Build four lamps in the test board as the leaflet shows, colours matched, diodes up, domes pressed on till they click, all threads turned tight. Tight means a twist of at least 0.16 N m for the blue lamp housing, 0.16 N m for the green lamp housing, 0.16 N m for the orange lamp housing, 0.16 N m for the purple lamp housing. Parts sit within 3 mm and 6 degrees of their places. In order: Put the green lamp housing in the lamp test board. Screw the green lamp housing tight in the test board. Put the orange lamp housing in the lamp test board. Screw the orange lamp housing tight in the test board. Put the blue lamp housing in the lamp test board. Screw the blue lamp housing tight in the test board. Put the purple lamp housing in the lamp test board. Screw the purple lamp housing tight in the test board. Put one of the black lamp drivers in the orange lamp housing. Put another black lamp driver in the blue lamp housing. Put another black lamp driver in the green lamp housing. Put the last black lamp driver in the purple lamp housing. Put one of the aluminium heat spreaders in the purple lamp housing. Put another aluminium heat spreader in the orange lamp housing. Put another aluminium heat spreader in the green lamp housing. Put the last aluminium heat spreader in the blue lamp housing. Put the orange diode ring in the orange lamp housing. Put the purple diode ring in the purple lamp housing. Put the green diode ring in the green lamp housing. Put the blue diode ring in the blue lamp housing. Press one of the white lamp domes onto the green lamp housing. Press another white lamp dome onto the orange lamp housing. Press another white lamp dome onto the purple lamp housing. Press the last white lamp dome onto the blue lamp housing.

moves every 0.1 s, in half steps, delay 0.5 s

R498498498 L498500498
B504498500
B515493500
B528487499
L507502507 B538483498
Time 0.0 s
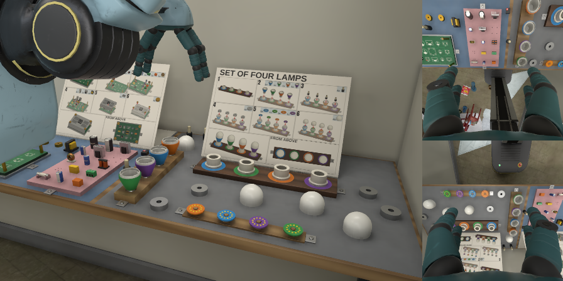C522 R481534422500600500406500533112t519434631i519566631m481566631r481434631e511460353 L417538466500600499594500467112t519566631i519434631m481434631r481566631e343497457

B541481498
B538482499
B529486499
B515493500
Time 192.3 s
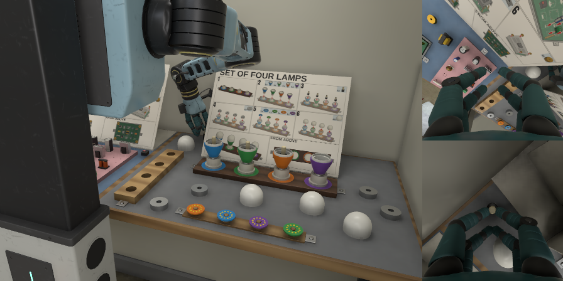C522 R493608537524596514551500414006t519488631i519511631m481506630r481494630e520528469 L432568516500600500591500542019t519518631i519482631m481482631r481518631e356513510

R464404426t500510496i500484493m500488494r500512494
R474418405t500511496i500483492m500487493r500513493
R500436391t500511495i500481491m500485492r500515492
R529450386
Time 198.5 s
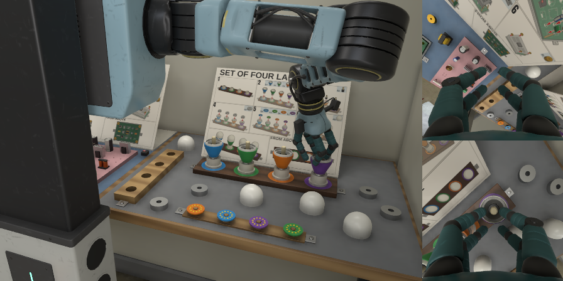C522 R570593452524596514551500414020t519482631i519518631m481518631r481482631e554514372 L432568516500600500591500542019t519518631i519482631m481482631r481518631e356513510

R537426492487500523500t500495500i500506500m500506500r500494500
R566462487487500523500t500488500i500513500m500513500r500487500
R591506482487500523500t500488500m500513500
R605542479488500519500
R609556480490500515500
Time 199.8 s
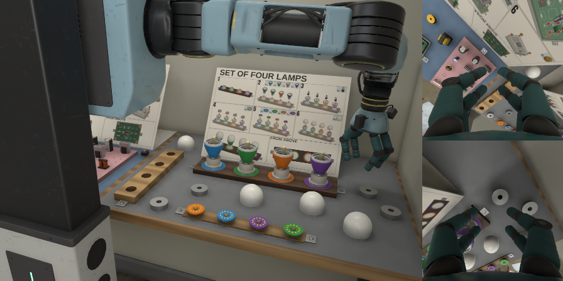C522 R602596446498600500551501414046t519469631i519531631m481531631r481469631e561514388 L432568516500600500591500542019t519518631i519482631m481482631r481518631e356513510

R498498498
R498502498
R498516498
R496536500
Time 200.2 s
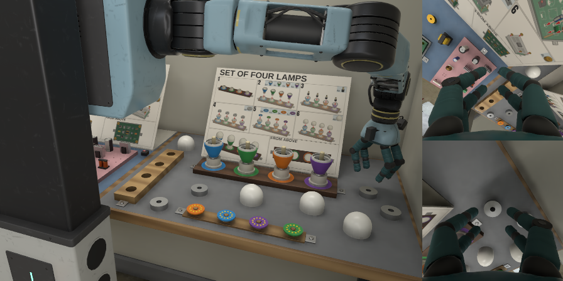C522 R606600445499600500551500414046t519469631i519531631m481531631r481469631e562514390 L432568516500600500591500542019t519518631i519482631m481482631r481518631e356513510

R496552500
R498558498
R498558498
R498552498
R498532498e505504525
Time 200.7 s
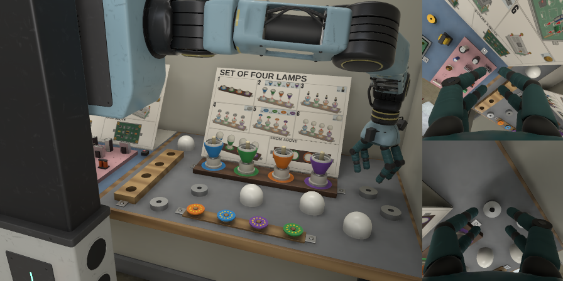C522 R606602445500600500551500414046t519469631i519531631m481531631r481469631e562515391 L432568516500600500591500542019t519518631i519482631m481482631r481518631e356513510

R498514498
hold
hold
hold
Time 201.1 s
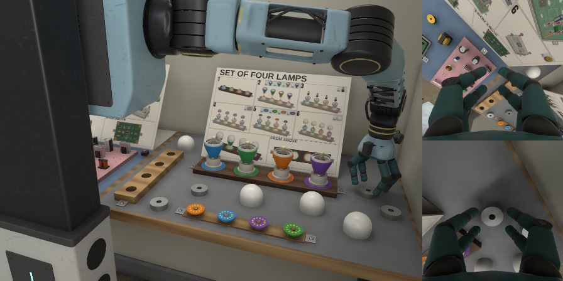C522 R606612445500600500551500414046t519469631i519531631m481531631r481469631e563517397 L432568516500600500591500542019t519518631i519482631m481482631r481518631e356513510

R498498500
R498494500t500506500i500494500m500494500r500506500
R498492500t500512500i500488500m500488500r500512500
Rt500512500i500488500m500488500r500512500
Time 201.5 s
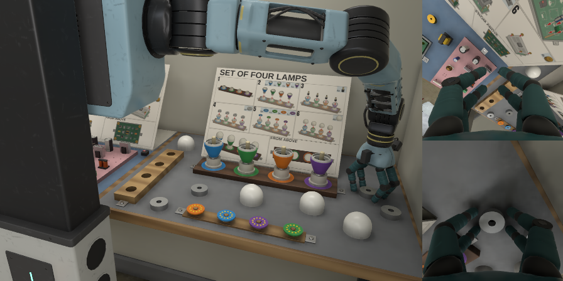C522 R606615445500600500551500414046t519469631i519531631m481531631r481469631e563517398 L432568516500600500591500542019t519518631i519482631m481482631r481518631e356513510

Rt500503499i500495499m500495499r500505499
Rt500507498i500489497m500488497r500511497
Rt500511496i500483494m500481493r500518494
Rt500513496i500482494m500480493r500519493
Rt500510496i500484494
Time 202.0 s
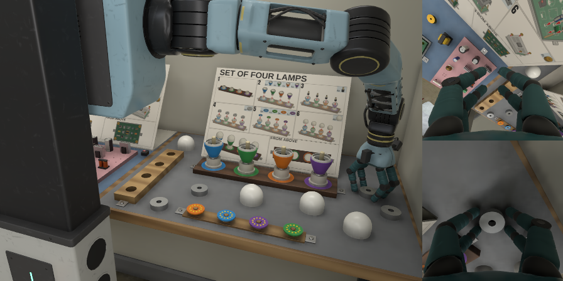C522 R606615445500600500551500414028t519478631i519523631m481523631r481477631e563517398 L433568516500600500591500542019t519518631i519482631m481482631r481518631e356513510

Ri500484494r500518493
Rt499508497
hold
hold
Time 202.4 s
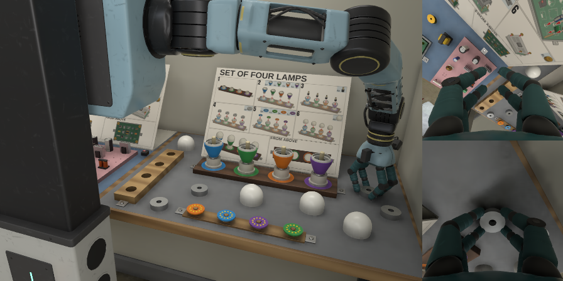C522 R606614445500600500551500414022t519481630i519519630m481520631r481480631e563516398 L432568516500600500591500542019t519518631i519482631m481482631r481518631e356513510

R498476498
R498450498
R496416500
R490396501
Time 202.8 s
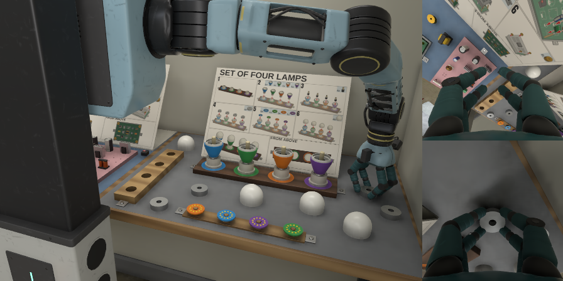C522 R606614445500600500551500414020t519483629i519519630m481519630r481480631e563516398 L432568516500600500591500542019t519518631i519482631m481482631r481518631e356513510

R467394506
R440404515
R413422524
R398438529
R390450530t499507498m500486494
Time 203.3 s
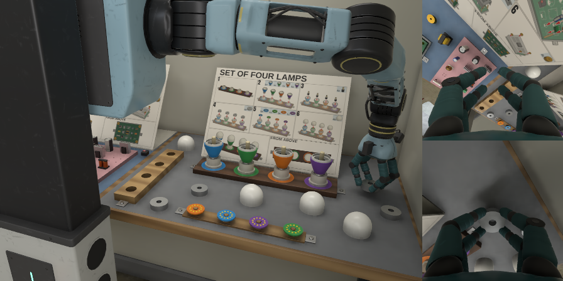C522 R606605445500600500551500414020t519483629i519519630m481518630r481480631e562514391 L432568516500600500591500542019t519518631i519482631m481482631r481518631e356513510

R390458530
R407476524
R430496518e500504502
R459506509e499508506
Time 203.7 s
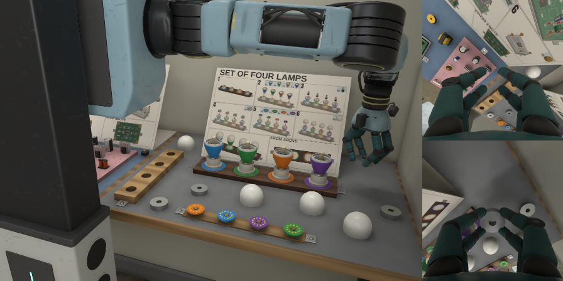C522 R595589448501600500551500414020t519483629i519519630m481517630r481480631e559513382 L432568516500600500591500542019t519518631i519482631m481482631r481518631e356513510

Ri500483494m500488496
hold
hold
R496498500
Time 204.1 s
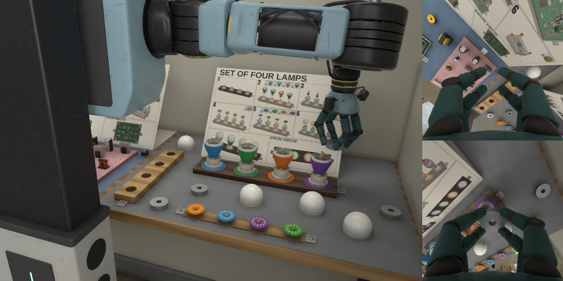C522 R578583453501600500551499414020t519483629i519519630m481517630r481480631e558513380 L432568516500600500591500542019t519518631i519482631m481482631r481518631e356513510

R496500500
R496514500
R496530498
R496540498500502500500
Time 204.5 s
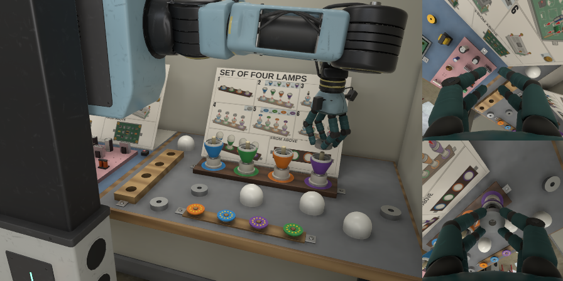C522 R575584454500600500551500414019t519483629i519519630m481516630r481480631e559514381 L432568516500600500591500542019t519518631i519482631m481482631r481518631e356513510

R496540498
R496528500
hold
hold
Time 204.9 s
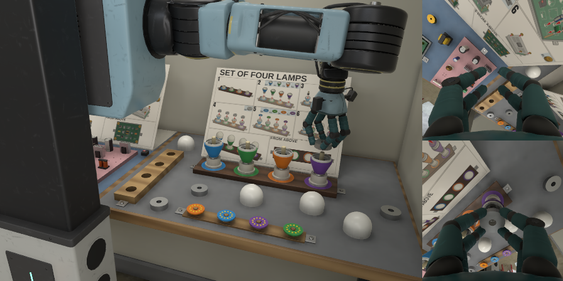C522 R575586454500600500551500414019t519483629i519519630m481516630r481480631e559514381 L432568516500600500591500542019t519518631i519482631m481482631r481518631e356513510

hold
hold
Rt499504499i500491497m500493498r500509497
Rt500501500i500500499m500499500r500499500
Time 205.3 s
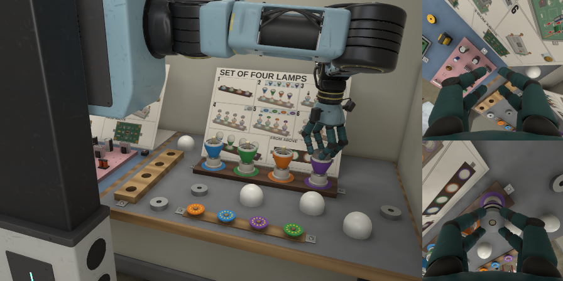C522 R575592454500600500550500413021t519482630i519519630m481518630r481481630e559514383 L432568516500600500591500542019t519518631i519482631m481482631r481518631e356513510

Rt500498500i500502500m500502500r500498500
Rt500496500i500504500m500503500r500496500
Rt499493500i500507500m500506500r500493500
R498498498t499492500i500508500m500507500r500492500
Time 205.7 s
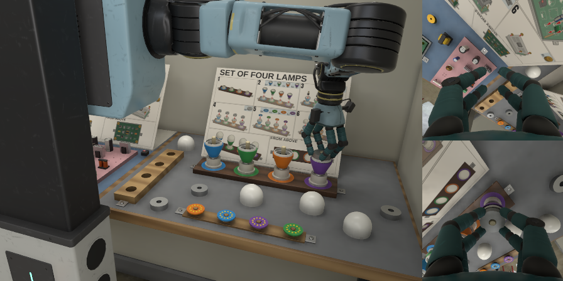C522 R575592454500600500550499413021t519481630i519519631m481519630r481480630e559514383 L432568516500600500591500542019t519518631i519482631m481482631r481518631e356513510

R498498498t499494501i500507501m500507500r500495501
Ri500503500m500503500r500498500
Rt500500501i500500501
Ri500499500
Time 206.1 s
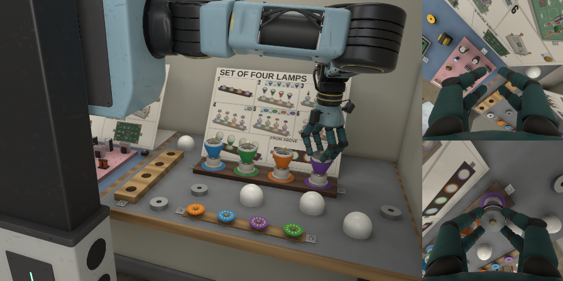C522 R574592454500600500550500413030t519477630i519523631m481523631r481477631e559514383 L432568516500600500591500542019t519518631i519482631m481482631r481518631e356513510

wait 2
R498472500
R503448494500496500500t500497500i500503500m500503500r500497500
R525442473500484500500
R550456449500468500500
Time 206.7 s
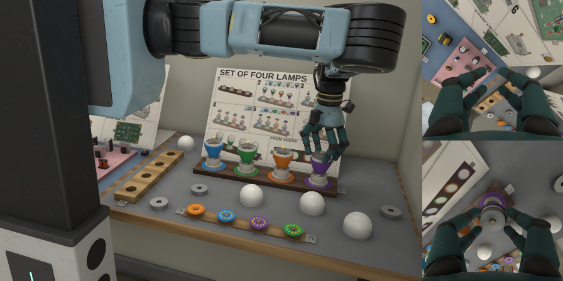C522 R574592454500600500550500413040t519472631i519528631m481528631r481472631e559514383 L432568516500600500591500542019t519518631i519482631m481482631r481518631e356513510

R574490428500456500500
R586520417500448500500
R592540412500446500500e485508474
R595546410500444498500
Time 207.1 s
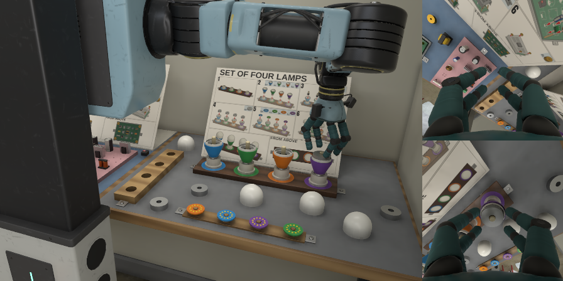C522 R576586453500600500552500415043t519470631i519530631m481530631r481471631e558514380 L432568516500600500591500542019t519518631i519482631m481482631r481518631e356513510

R593546410500446498500
R588548413500448498500
R570548431500458498500
R550546451500468496500
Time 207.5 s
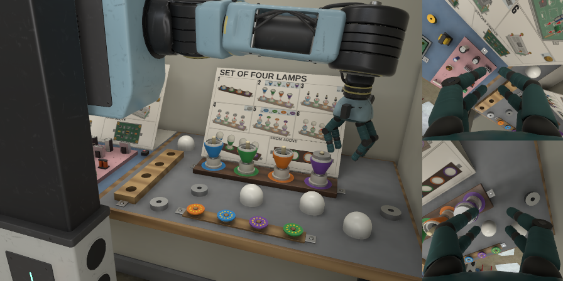C522 R590587440499600500574501433045t519469631i519531631m481531631r481469631e555514374 L432568516500600500591500542019t519518631i519482631m481482631r481518631e356513510

R527532473
hold
R500504496
hold
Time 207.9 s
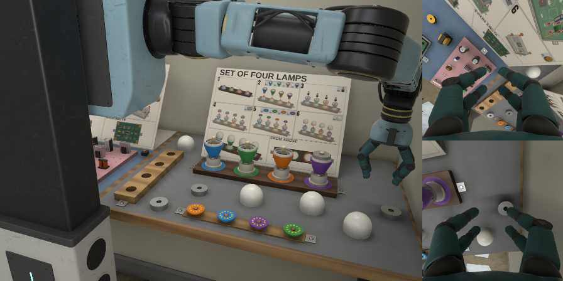C522 R605596425499600501591502459045t519469631i519531631m481531631r481469631e555515374 L432568516500600500591500542019t519518631i519482631m481482631r481518631e356513510

hold
R498514500
R498532500498500500500
R498548500
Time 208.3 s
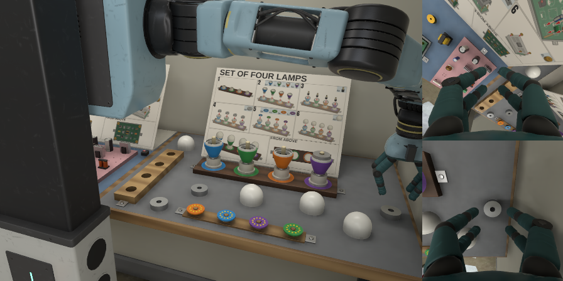C522 R609600422500600501594500466045t519469631i519531631m481531631r481469631e556515375 L432568516500600500591500542019t519518631i519482631m481482631r481518631e356513510

R498556500
R498554498
R498546498
R498528498
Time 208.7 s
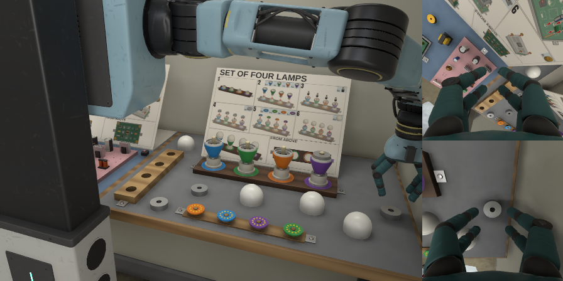C522 R609603422500600500594500466045t519469631i519531631m481531631r481469631e556515376 L432568516500600500591500542019t519518631i519482631m481482631r481518631e356513510

R498512498
hold
Rt500506500i500494500m500494500r500505500
Rt500512500i500488500m500488500r500511500
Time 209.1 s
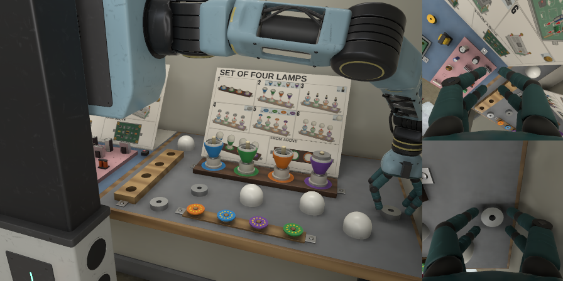C522 R609612422500600499594500466045t519469631i519531631m481531631r481469631e559515382 L432568516500600500591500542019t519518631i519482631m481482631r481518631e356513510

Rt500512500i500488500r500511500
Rt500506500i500495500m500494500r500510500
Rt500501500i500495500m500501500r500504500
Rt500504498i500494498m500495498r500504499
